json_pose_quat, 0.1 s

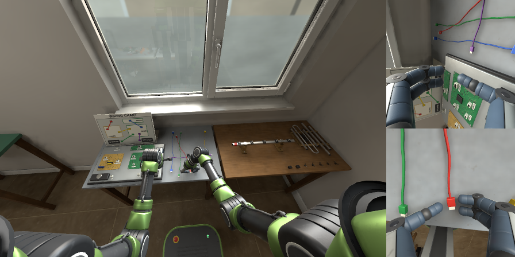R 504 -16 761, 0 0 -100, 23 -97 0, 25, tips 0 -22 130, 12 20 131, -12 20 131. L 582 174 896, 76 -1 -64, -64 1 -76, 22, tips 0 20 129, 12 -19 131, -12 -19 131. Base. Camera 112 -5 1668, 67 -5 -74, -7 -100 0
{"right": {"position": [0.504, -0.016, 0.761], "rotation": [0.000, 0.993, 0.117, 0.001], "gripper": 0.025, "thumb": [0.000, -0.022, 0.130], "index": [0.012, 0.020, 0.131], "middle": [-0.012, 0.020, 0.131]}, "left": {"position": [0.582, 0.174, 0.896], "rotation": [0.295, -0.638, 0.645, -0.301], "gripper": 0.022, "thumb": [0.000, 0.020, 0.129], "index": [0.012, -0.019, 0.131], "middle": [-0.012, -0.019, 0.131]}, "base": [0.000, 0.000, 0.000]}

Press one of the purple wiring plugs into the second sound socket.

{"right": {"position": [0.505, -0.017, 0.760], "gripper": 0.016, "thumb": [0.000, -0.017, 0.129], "index": [0.012, 0.016, 0.131], "middle": [-0.012, 0.016, 0.131]}, "left": {"thumb": [0.000, 0.020, 0.130]}}
